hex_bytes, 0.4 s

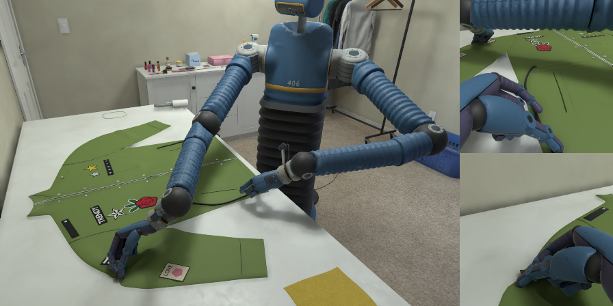R -287 670 612, -20 70 -68, -96 1 29, 0, tips 19 34 145, 16 50 138, 7 37 67, -10 36 58. L 84 651 992, -34 74 58, 86 0 51, 31, tips 16 -8 144, 15 -74 142, 6 -34 79, -8 -31 70. Camera 682, 0 45 89, 100 -1 0

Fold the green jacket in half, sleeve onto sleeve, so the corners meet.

800800800800800800FFF800800800800800800800800800800800800813803816800800800BBC800800800800800800800800800800800800
